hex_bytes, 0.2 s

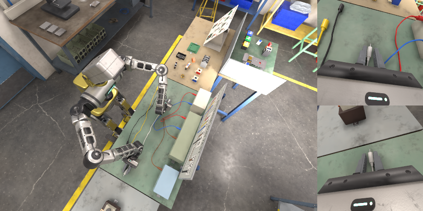R -166 1132 32, -39 59 -71, -87 0 49, 20. L 147 1131 586, 41 59 70, 86 0 -51, 20. Base. Camera 1154, 5 90 43, 100 -5 0

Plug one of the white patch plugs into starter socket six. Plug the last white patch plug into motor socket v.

7D17F9820800800800D117CC801826800800800D12800800800
